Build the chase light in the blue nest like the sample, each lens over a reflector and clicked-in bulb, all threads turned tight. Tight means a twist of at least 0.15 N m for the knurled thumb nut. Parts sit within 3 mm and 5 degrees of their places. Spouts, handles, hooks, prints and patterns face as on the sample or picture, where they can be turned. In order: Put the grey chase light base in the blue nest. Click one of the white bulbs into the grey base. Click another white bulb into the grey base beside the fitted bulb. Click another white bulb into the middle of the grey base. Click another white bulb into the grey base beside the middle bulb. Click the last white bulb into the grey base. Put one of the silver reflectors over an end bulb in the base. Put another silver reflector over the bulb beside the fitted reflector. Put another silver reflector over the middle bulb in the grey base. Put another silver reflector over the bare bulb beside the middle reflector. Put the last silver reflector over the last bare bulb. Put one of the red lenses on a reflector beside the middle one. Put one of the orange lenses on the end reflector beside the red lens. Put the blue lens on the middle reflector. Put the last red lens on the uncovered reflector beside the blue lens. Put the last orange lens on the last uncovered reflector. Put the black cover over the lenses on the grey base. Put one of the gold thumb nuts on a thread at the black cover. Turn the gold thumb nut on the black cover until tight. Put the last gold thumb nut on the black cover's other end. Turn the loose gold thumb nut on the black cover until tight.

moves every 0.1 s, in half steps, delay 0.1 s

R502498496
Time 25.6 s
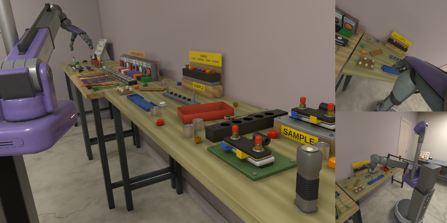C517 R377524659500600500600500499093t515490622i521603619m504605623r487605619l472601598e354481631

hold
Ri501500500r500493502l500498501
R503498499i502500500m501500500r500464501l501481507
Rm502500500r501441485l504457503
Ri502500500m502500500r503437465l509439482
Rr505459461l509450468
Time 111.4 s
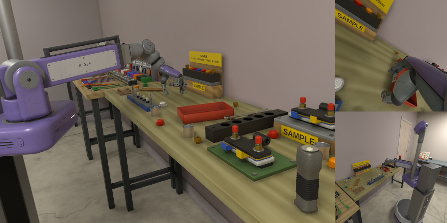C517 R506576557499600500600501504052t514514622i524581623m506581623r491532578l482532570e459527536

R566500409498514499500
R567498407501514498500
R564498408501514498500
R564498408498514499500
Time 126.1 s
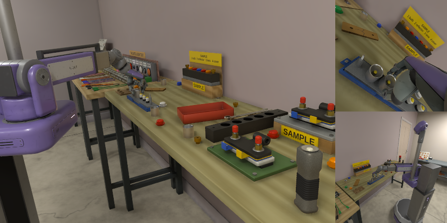C517 R454586624500600500591500541040t515518622i524573623m506572623r492528566l483531557e422535585

R499488497l499501509
R502470496t500497500i500504500m500504500r500501503l500501505
R513456486500502500500i500505500m500505500r500501503l500501503
R535454465500510500500t500498500r499501503l500501502
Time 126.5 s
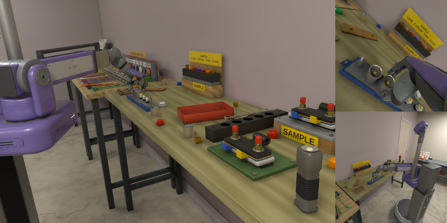C517 R454582624500600500591500541048t515515622i524578623m507578623r492530573l482531565e422531584

R556464448500520500500r499501503l500501502
R567482437500530500500r499501503l500501502
R568496434500536500500r500501503l500501502
R567502431500538500500l500501502
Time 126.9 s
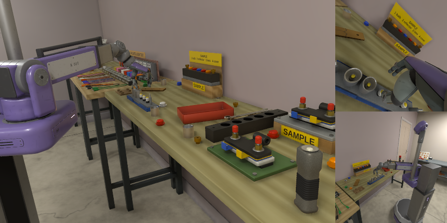C517 R466576613500600501597500526052t515514622i524581623m507581623r491531577l482532567e431527578

R567502427498538499500l500500504
R568502420498538499500l500500503
R566502415498538499500
R563502410498538499500
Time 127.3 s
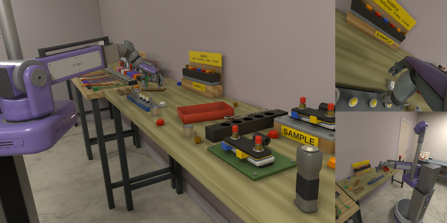C517 R480577598500600500600500498052t515514622i524581623m507581623r491532579l482532570e441528571

R560502408498538499500
R557502405498538499500
R554502401501538498500
R549502399501536498500
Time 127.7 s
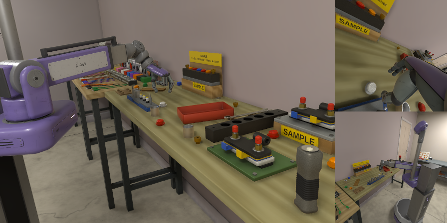C517 R492578579499600500596501472052t515514622i524581623m507581623r491532579l482532570e451528561

R545502397498536499500
R540502398498536499500
R537502396498536499500
R534502393498536499500
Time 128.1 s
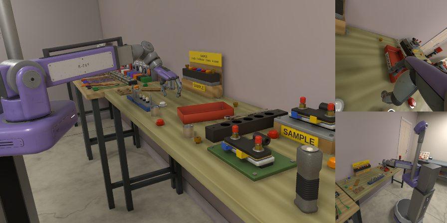C517 R502578558500600501585500448052t515514622i524581623m507581623r491532579l482532570e459529549

R529502393498536499500
R525502393500534500500
R521504393499534502500
R519502392498534499500
